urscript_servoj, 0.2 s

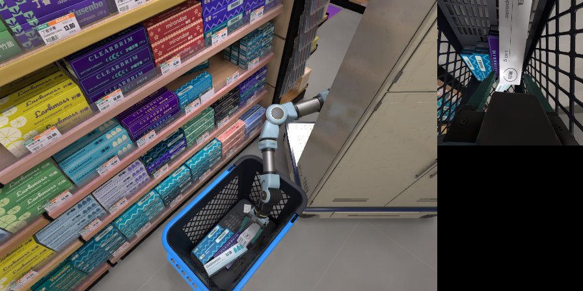R joints -12 90 69 79 -116 46 -118, 673 427 189, 37 42 -83, -72 69 3, 64. Torso joints 109. Camera 792 799 1402, 1 -59 -81, -100 0 -1
servoj([-0.2109, 1.5664, 1.1958, 1.3816, -2.0285, 0.8098, -2.0637])
rq_move(51)
set_torso([0.109])

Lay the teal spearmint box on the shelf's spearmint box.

servoj([-0.1722, 1.5068, 1.2342, 1.4358, -1.9558, 0.8628, -2.1065])
